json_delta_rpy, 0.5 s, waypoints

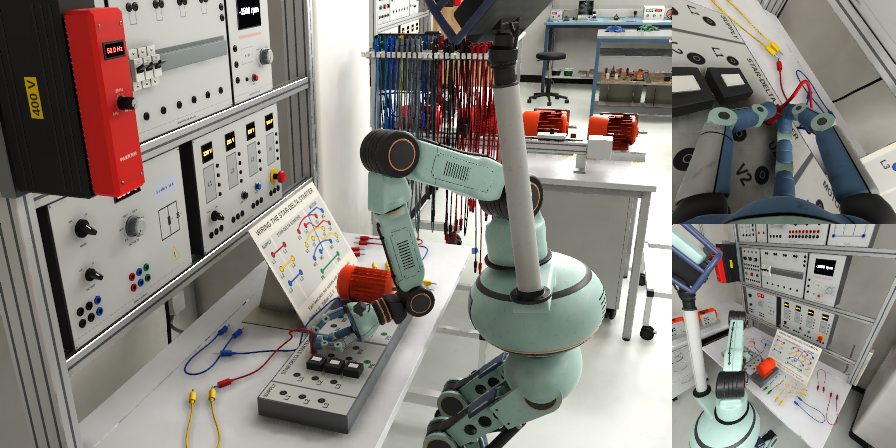R 339 377 73, 80 53 -29, 59 -79 18, 3, tips 0 -18 145, 6 1 147, -3 3 147. Base. Camera -196 1634 881, 33 -87 -36, -94 -34 -3

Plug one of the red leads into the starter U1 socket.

{"arm": {"position": {"x": 0.0, "y": 0.0, "z": -2.0}, "rotation": {"roll": -0.6, "pitch": 0.5, "yaw": 0.0}, "grip": 0.27, "thumb": {"thumb_x": 0.0, "thumb_y": 27.4, "thumb_z": -16.9}, "index": {"index_x": -37.7, "index_y": -19.1, "index_z": -37.3}, "middle": {"middle_x": 35.0, "middle_y": -21.0, "middle_z": -37.9}}, "base": {"forward": -0.4, "left": 0.3, "turn_left": 0.0}}
